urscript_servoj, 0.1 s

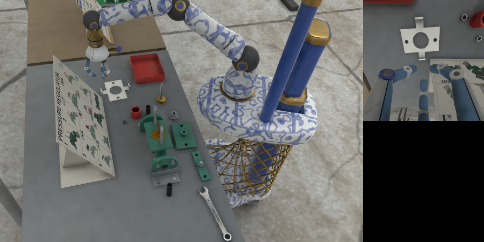R joints 14 57 50 57 -40 80 -58, 656 87 123, 1 1 -100, 9 100 2, 32, tips 0 -24 146, 20 11 146, -22 13 147. Torso joints 528. Base. Camera 221 1095 1063, 4 -65 -76, -99 -14 7
servoj([0.2371, 1.0022, 0.8708, 0.9960, -0.7015, 1.3943, -1.0062])
rq_move(197)
set_thumb([0.000, -0.024, 0.146])
set_index([0.020, 0.011, 0.146])
set_middle([-0.022, 0.013, 0.147])
set_torso([0.528])
set_base([0.000, 0.000, 0.0000])

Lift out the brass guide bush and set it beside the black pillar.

servoj([0.2338, 0.9240, 0.9225, 1.0138, -0.6902, 1.4731, -0.9622])
rq_move(195)
set_thumb([0.000, -0.025, 0.146])
set_index([0.021, 0.012, 0.147])
set_torso([0.527])
set_base([0.000, 0.000, -0.0003])
